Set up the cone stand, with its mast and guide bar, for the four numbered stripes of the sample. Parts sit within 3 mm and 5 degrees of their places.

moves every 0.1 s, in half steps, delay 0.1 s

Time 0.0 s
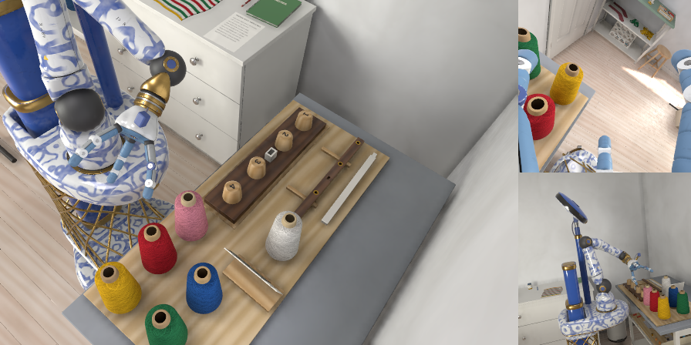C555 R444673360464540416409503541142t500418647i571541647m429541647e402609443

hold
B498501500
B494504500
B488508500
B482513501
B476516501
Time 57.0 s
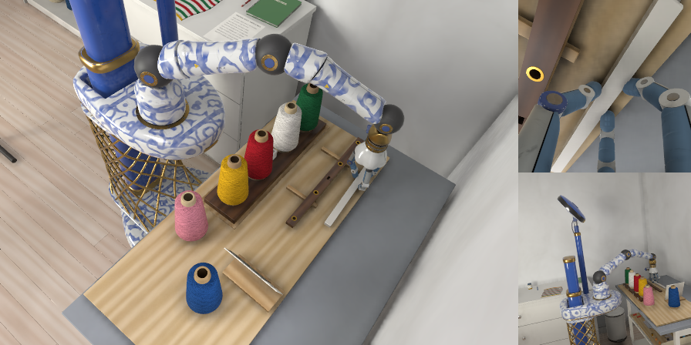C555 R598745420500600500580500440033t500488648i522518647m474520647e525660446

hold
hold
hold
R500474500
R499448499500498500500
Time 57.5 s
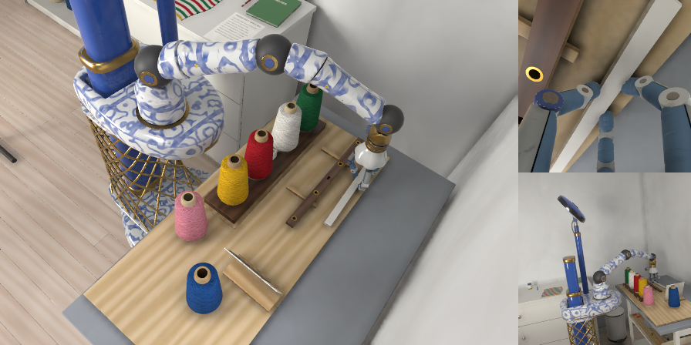C555 R599745420500600500580500440032t500487647i522516647m474518646e525660446

R497420497499496501500
R497406497496490502500
R495406490488474505500
R492416482481458510500
R492426479477450511500
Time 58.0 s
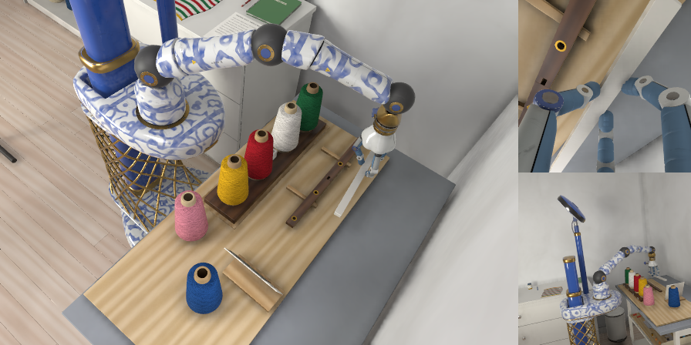C555 R598725418499600496585498448032t500487647i522516647m474518646e522653447

R489430479475448513500
R488434481475446516500
R489438482477444517500t500503499i499494499m500496501
R488440487479444521500t500505499i498491499m500493501
R484442491479446524500t500507498i498488498m501491501
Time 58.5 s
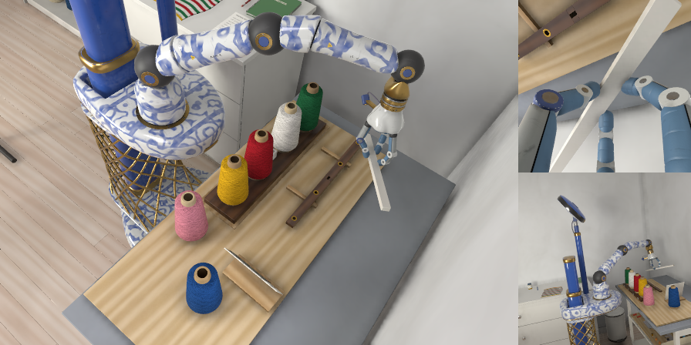C555 R595708413495597475599502489032t500486647i522516647m474518646e520648451

R484444491479446527500t500512496i497486497m501490500
R484446494480446528500t500517494i496486497m501490499
R484448497482446529500t500522490i495486496m501491497
R485452502484446534500
R485456502484448534500e490482529
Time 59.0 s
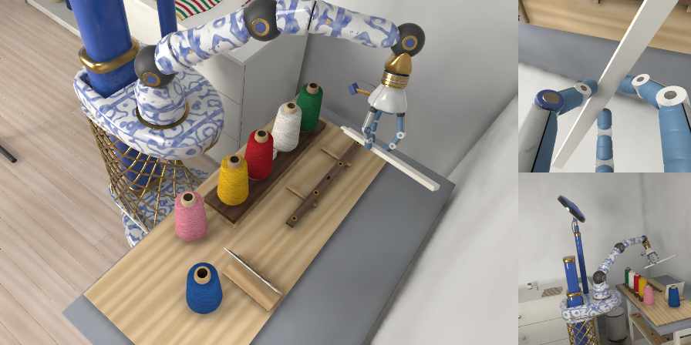C555 R591692410492588454587529540032t500483650i522512647m474515648e517642457

R486460504484452534500t500509495i498500499m499500499
R488468505486460528500t500512491i497500498m499500498
R492478503491472519500t500515489m499498498
R496488502496486510500t500516488i496493497m500494498
Rt500517490i497487496m500490499
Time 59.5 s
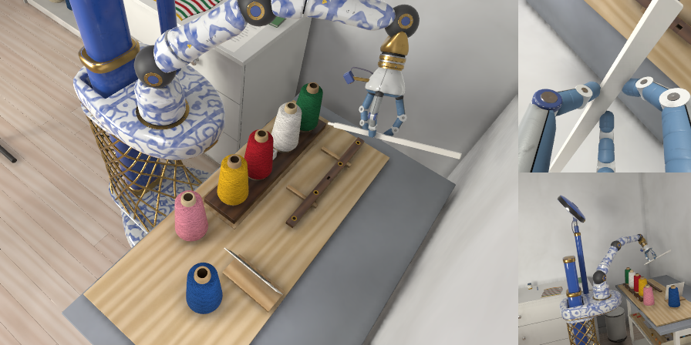C555 R588682410491579440555554564033t500487645i522518647m473519646e513637462

Rt500516493i497481496m502486500
hold
B500499500
Rt500502501i500495500m501497499 B500493500
Rt500505501i499492501m501495498 B499482500
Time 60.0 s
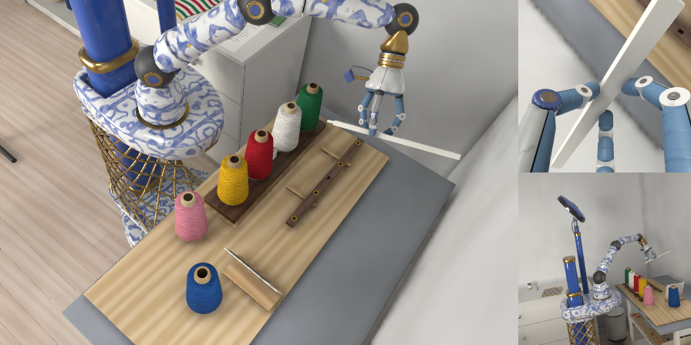C555 R588682410491579439552556564032t500486647i522515646m473517648e513637462

Rt500508499i498490500m501493497 B499469500
Rt500513496i497488499m501492497 B498457500
Rt500518492i496488497m500491497 B498448500
Rt500521488i495488496m500490499 B498444500
B498443500
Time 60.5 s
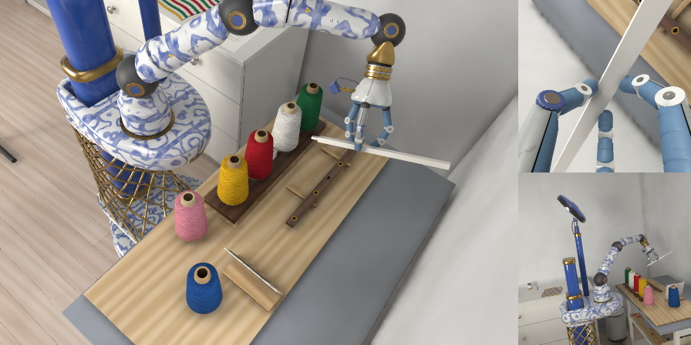C555 R576682397491579439552556564032t500484650i522513648m474516645e501637450

B498445500
Rt500506496i499497497m500497501 B498451500
Rt500508495i499495496m501496501 B498460500
Rt500511493i500493496m501494501 B499471500
Rt500515492i499490496m502492500 B500484500
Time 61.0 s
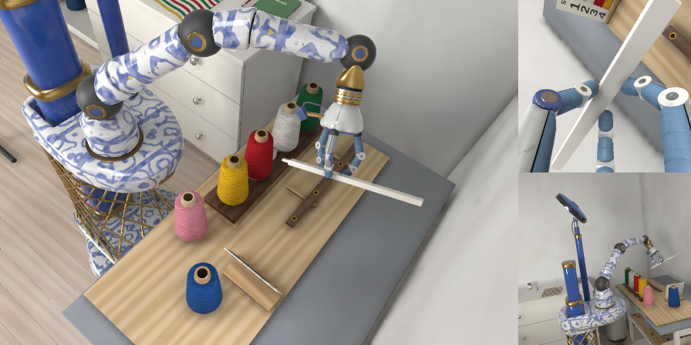C555 R557682377491579439553555565033t500484648i522515646m473517647e483637430

Rt500518492i498487497m502490498
Rt500520491i498485498m502488496
hold
hold
Rt500505498i498496501m500497499
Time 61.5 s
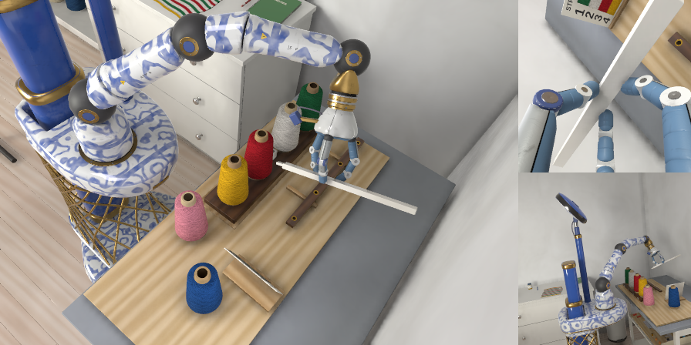C555 R555682374491579439553556564032t500486647i522515646m474517647e480637427

Rt500507498i498493501m500495499
Rt500510497i497491501m500493499
Rt500514495i496488499m500491499
Rt500517492i496487497m500489498
Rt500520489i496485494m501488498
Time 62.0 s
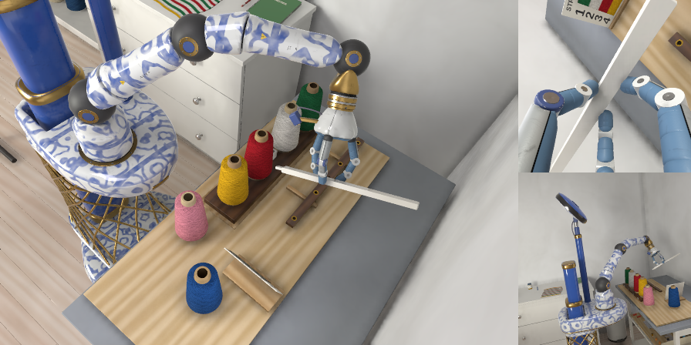C555 R555682374491579439553556564033t500484649i522515649m473517647e480637427

R500498500499498501500
R497494503498490509500
R493488507494480516500t500506497i500496498m501498500
R489482512490466526500t500509495i500495497m502497499
R490476515487456536500t500512493i500493497m503496499
